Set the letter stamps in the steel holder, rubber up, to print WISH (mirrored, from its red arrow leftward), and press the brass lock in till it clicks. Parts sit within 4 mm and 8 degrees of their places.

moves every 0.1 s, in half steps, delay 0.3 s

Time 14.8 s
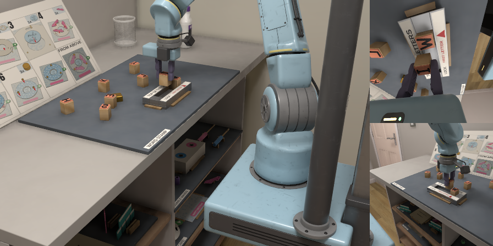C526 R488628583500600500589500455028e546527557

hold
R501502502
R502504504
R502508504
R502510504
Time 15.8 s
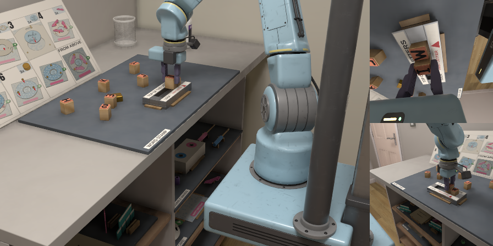C526 R491631585501600500590499456028e547528558

R500512500
R501508502
R500504500
hold
hold
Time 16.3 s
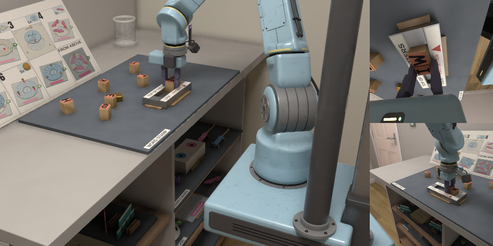C526 R491634585501600500590499456028e546529560

R500500500
hold
hold
hold
R500500500500500500510
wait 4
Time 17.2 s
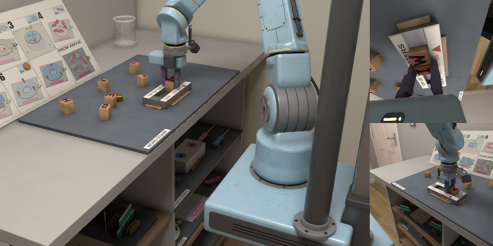C526 R491634585501600500590499456029e546529560

R504496498
R505484497500502500500
R502462495500504500500
R485448485500514500500
R455456456500532500500
R429472429500550500500
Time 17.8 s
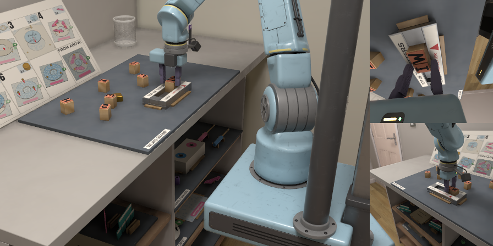C526 R492631584501600500589499455038e547528558

R416486418500562500500
R415496419500566500500
R418506422500568500500
R419510423500570500500
R417512423500570500500
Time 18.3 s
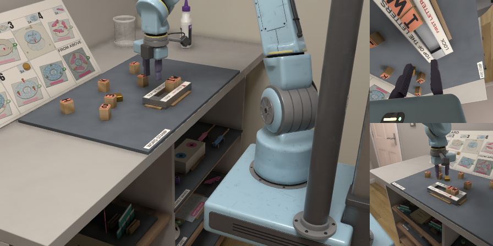C526 R478623571500600500569500428038e540525549

R416514425500566500500
R424516432500556500500e435524490
R436518442500544500500
R452518458501530502500
R469514473501518502500
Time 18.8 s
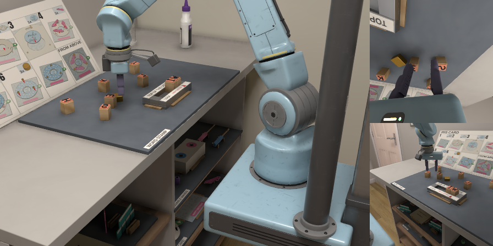C526 R456625550501600500512500401038e522528544

R487508489
hold
hold
R503514501
R501528502500502500500
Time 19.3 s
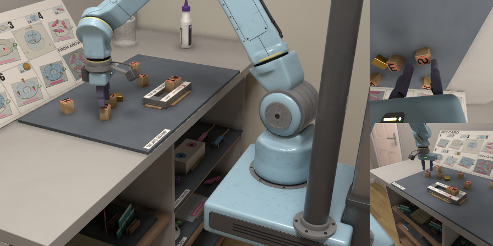C526 R444629540500600501487501401038e512533541

R501532502
R501526502499500498462
R502516504
R500506504
hold
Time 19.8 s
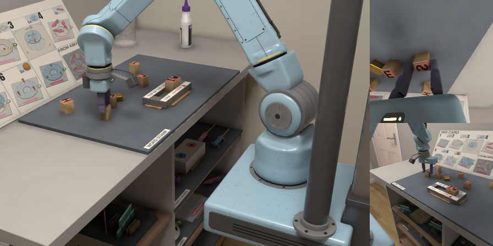C526 R445634540500600501486501401038e510534542

hold
hold
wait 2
R509488509501490502500
R523478517500476500500
R542474532500464500500
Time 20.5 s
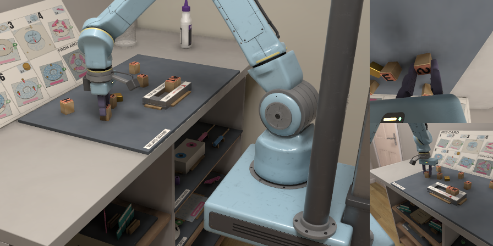C526 R445636541501600500486500401028e509535543

R555476545500454500500
R567476557498446501500
R575478562499440498500
R577484565499440498500
R576486568500438500500
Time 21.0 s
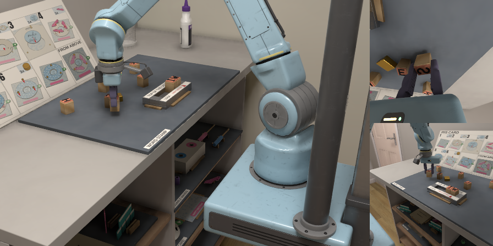C526 R453631548500600501512500401028e518531545

R576490568500438500500
R575492566500440500500
R569498563500444500500e554496519
R559502554502450499500e544500522
R542510539501462497500e528504519
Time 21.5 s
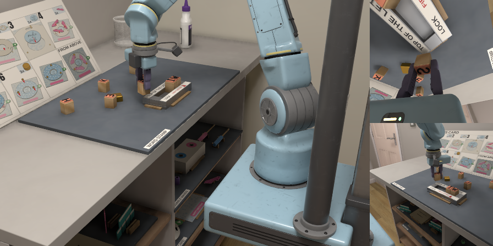C526 R473627565501600500563500423028e536526550

R525514525500476500500e513506516
R511510512500486500500
R505504504
hold
hold
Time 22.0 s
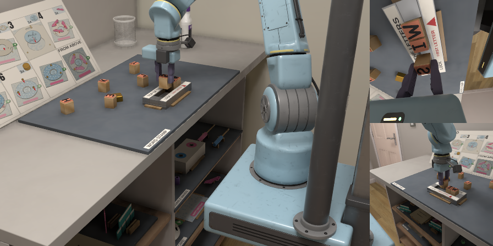C526 R487628577501600500588499452028e546526554

hold
R501504502
R502508504
R502510504
R502510504
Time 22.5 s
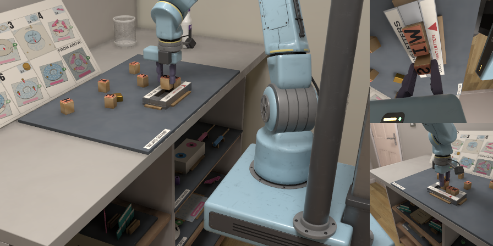C526 R488629578501600500590499456028e546526555

R501510502
R501512502
R500512500
R500510500
R501510502
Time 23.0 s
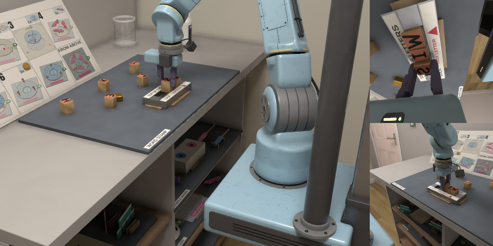C526 R488631579501600500590499456028e545527557

R501510502
hold
hold
R500500500
hold
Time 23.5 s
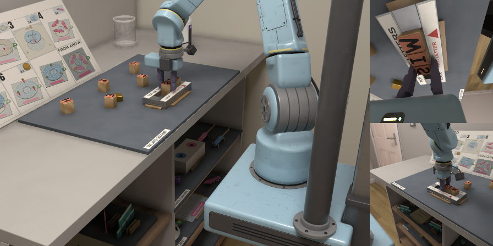C526 R488634579501600501590499456028e545528558

hold
hold
R500500500500500500510
hold
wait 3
R504496498
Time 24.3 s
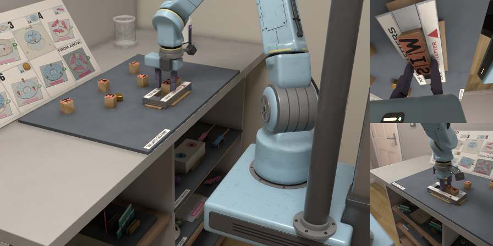C526 R488634579501600500590499456036e545528558

R505484497
R504460500
R489444497500494500500
R453448485500478500500
R419464474500462500500
R403484469498452501500
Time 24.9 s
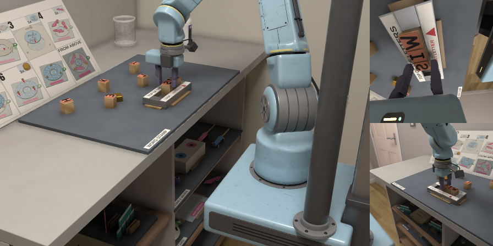C526 R489630579501600500590499456038e546526555

R400496468498446501500
R398504467500440500500
R395508466500438500500
R395512466500438500500
R394514469500438500500
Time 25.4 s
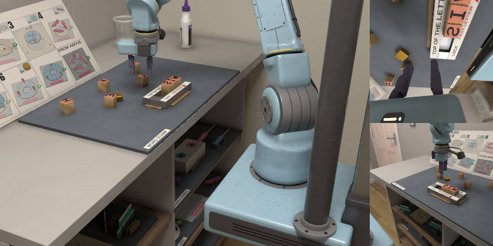C526 R469621573501600500600499490038e538530558

R393516467500440500500
R398518467501446502500
R408518470501454502500
R422518474500464500500
R442518482500476500500
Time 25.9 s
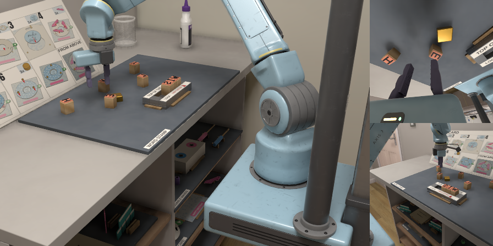C526 R440624564501600500588499547038e515544566

R464514488500486500500
R485506494
hold
R500500500
hold
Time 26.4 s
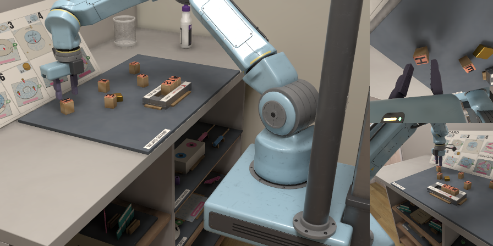C526 R421629557501600500570499571038e499555564

R500504500
R500518500e500510512
R500528500
R499530498498500501500
R498524496
hold
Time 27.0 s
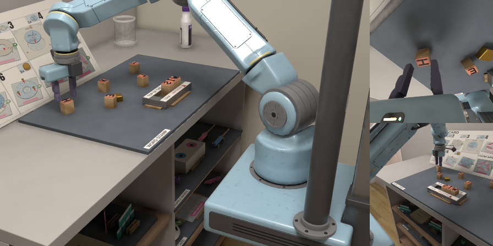C526 R421631557501600501570499571038e498556565

R500504500
R500500500500500500462
hold
hold
hold
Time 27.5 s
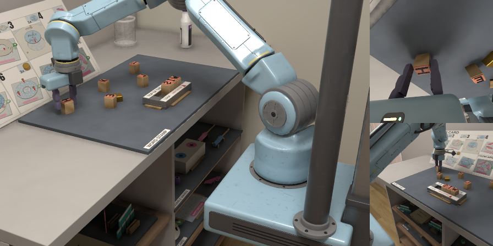C526 R421636557501600500570500571038e497558567

hold
hold
R505484502500506500500
R515466503500514500500
R542458509500524500500
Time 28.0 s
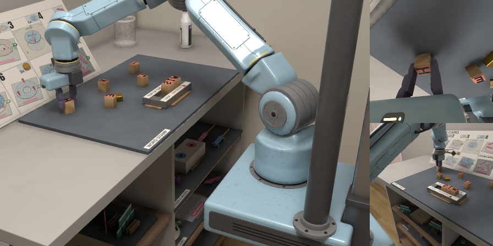C526 R421636557501600500570500571028e497559567

R566460516500534500500
R585468522500544500500
R595478523500552500500
R599486523499556498500
R602492524499560498500
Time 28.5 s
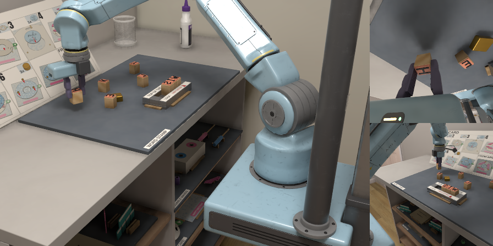C526 R429628559500600500581500558028e505550566

R599496523499560498500
R599500523499560498500e574460478
R598504524500558500500
R596508525500554500500
R588510523499546498500
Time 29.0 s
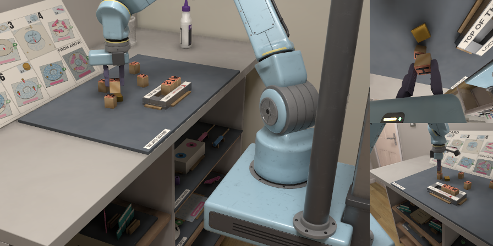C526 R453625565501600500599499514028e527535562

R575512520499536498500
R554512516500524500500
R538512511500516500500
R519508506
hold
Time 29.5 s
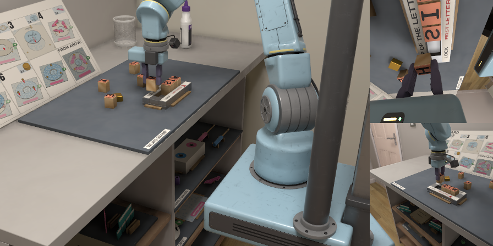C526 R480627571501600499593499463028e543527555

hold
hold
hold
R499504503
R500508504
R503510505
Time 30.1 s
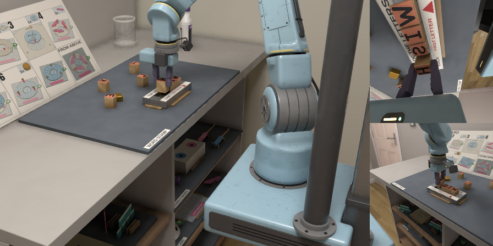C526 R485628573501600499590499456028e545526554

R502510504
R501512502
R500512500
R500510500
R500510500
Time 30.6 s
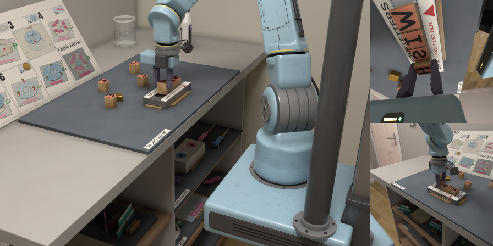C526 R486630574501600499590499456028e545527555

R500512500
R501510502
hold
hold
R500500500
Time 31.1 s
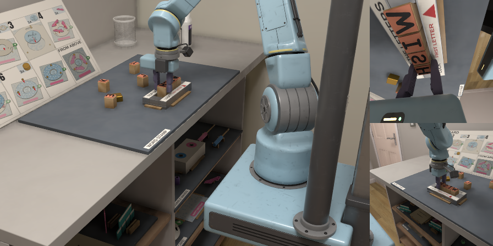C526 R486634574501600499590499456028e543528557

hold
hold
hold
R500500500500500500510
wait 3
R500498500
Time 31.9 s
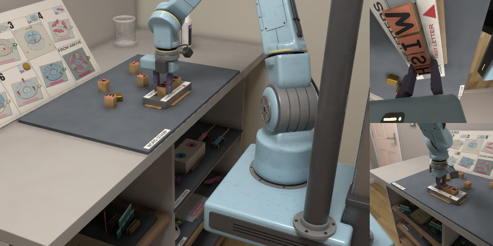C526 R486634574501600499590499456032e543528557

R504494500
R506482499500502500500
R504460498498508501500
R483446498495520503500
R447450495487538509500
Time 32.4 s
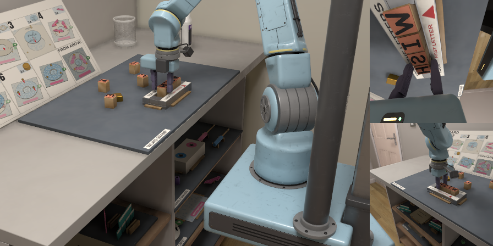C526 R486633574501600499590499456038e544528557

R412470493483554514500
R396504493482560517500
R396532493485558518500
R408544494487552518500
R424544494491544516500
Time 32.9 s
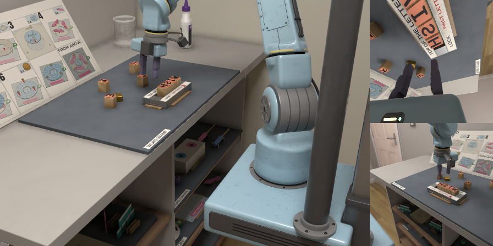C526 R473622573491599490571500429038e544527554

R448536497495534512500
R470526498498522508500
R488512500
hold
hold
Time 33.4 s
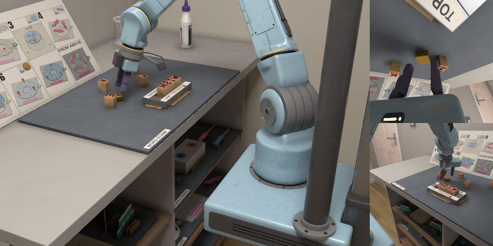C526 R453633571473596489537499407038e530534562

R500514500
R498526501
R499528503
R501520502
R501512502500502500500
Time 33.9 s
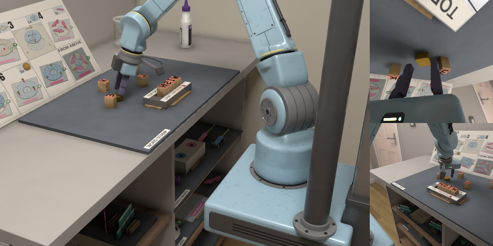C526 R452635571472595489535500406038e529535563

R500504500
hold
R500500500500500500462
hold
R498500501
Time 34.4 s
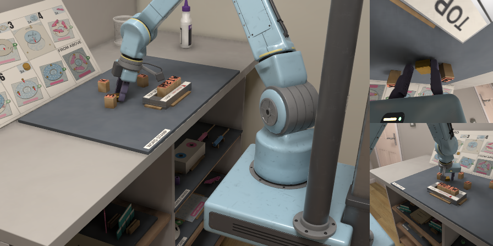C526 R452639572472595489534500406038e527537565

hold
hold
hold
hold
hold
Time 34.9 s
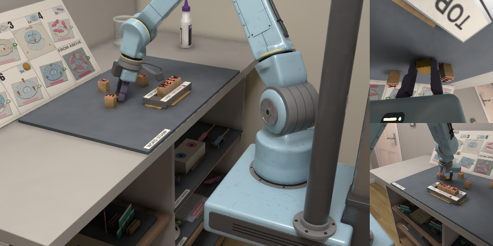C526 R452639572472595489534500406028e526537565

R503492501503496494500
R505482502507490485500
R510476501512486473500
R516472500517482465500
R524470498522478461500
R533472498524478457500
R536476499526478456500
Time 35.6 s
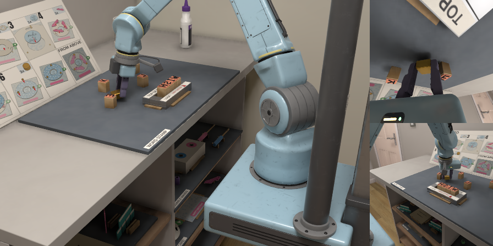C526 R453635572487599494541500409028e524536561

R537480496529476457500
R537484496531476460500
R538486495533476461500e475498463
R539486497533476461500
R538488495534476463500
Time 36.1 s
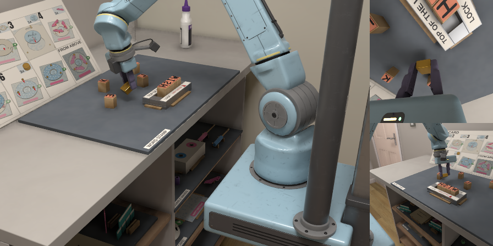C526 R462629571524595519560501420028e516533549

R538492495538476465500
R540494494539474467500
R539496492540474469500
R537496493541476471500
R535500492537478473500
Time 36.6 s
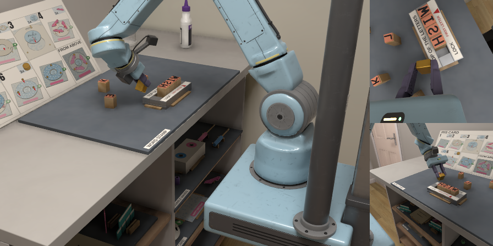C526 R473626570544571554576502436028e509533539

R531502494533480477500
R522504495526486486500
R514506497518490490500
hold
R502502499504498498500
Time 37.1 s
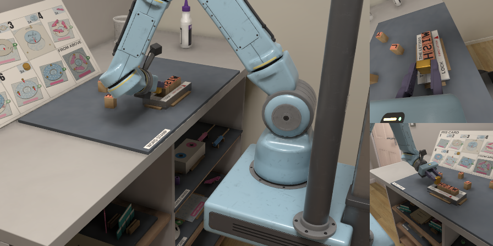C526 R481625569544539581588501452028e501536529

hold
hold
hold
R502502504
R504504507
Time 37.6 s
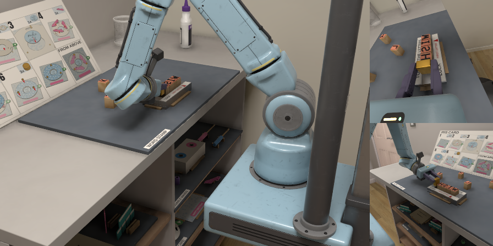C526 R483626568541530586590501456028e498538526

R504506507
R502506504
R500508500
R500510500
R500510500
R500510500
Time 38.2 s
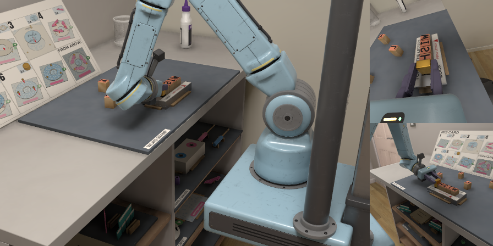C526 R484628569541530586590501456028e497539527

R500512500
R499512498e491510512
R499510498e492510511
R500508500e493506504
hold
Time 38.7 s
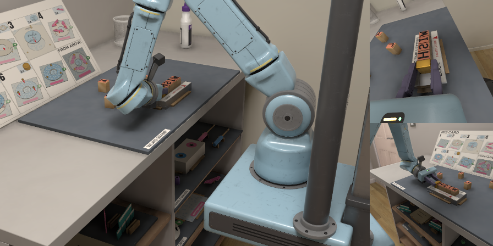C526 R484631570541530586590501456028e495541528

hold
hold
R500500500
R500494500
hold
hold
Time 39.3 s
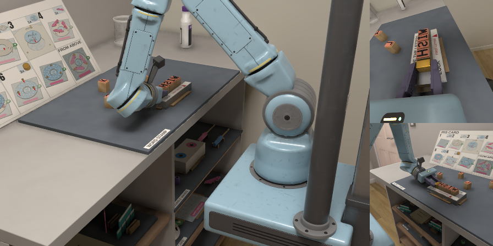C526 R484632569541530586590501456028e493542529

hold
R500494500
R500488500
R500482500
R500482500498502501500
R498486496493504504500
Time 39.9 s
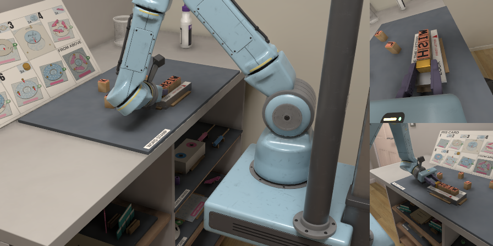C526 R484631569541530586590501456028e495541529

R496490493486506508500
R493494488475510513500
R490498482467512518500
R490502478461514524500
R489504476460516527500
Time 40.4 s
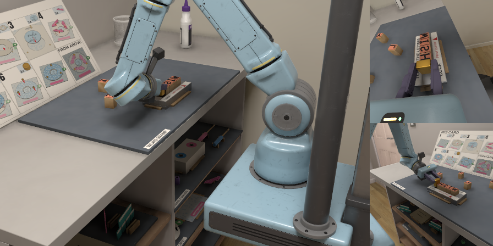C526 R483627569543536583589501454028e500537529

R489504476460516527500
R488506474459516529500
R490508474460518531500
R491510475460518531500
R489510476463516532500
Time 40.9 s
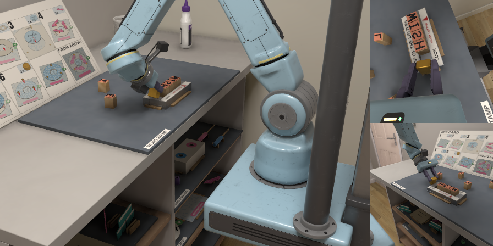C526 R481627563540570558582501442028e513530533

R488512474464516534500
R490512474465516535500
R491514475465516535500
R491516475466516537500
R489518476467516536500
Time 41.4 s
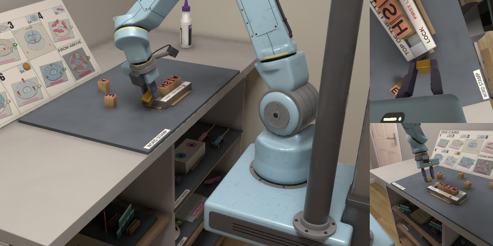C526 R477630556521595523571501430028e524525537

R491520480471516534500
R494520485476514531500
R498518492481510524500
R500512496486506517500
R501506497493504508500
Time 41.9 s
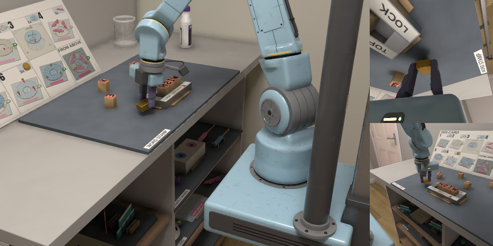C526 R474635549489599492560500420028e534524544

hold
hold
hold
R500502500
R500506500
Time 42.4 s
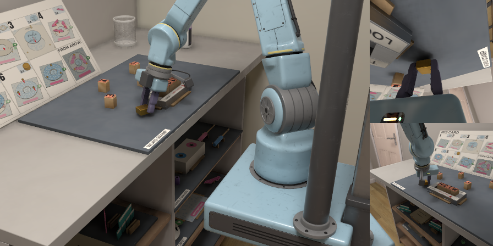C526 R474638548475596483556500417028e538526551

R500510500498498501500
R499510498
hold
hold
R500502500500500500510
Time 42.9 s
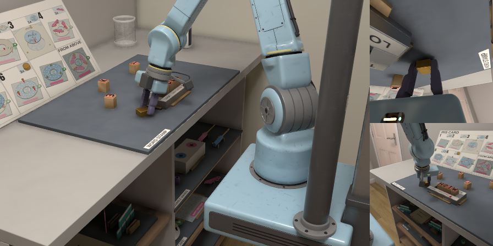C526 R474639548475595483556499417028e537527552

R500502500500500500509
hold
hold
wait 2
R502500499
R503496496
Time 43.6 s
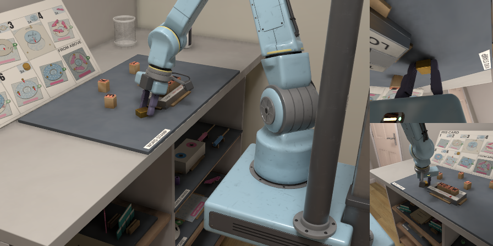C526 R474639548475595483556500417034e537527553

R504492495502500499500
R502492495508500489500
R498494496514500476500
R494492497523500467500e457496451
R495492496528500460500e451504465
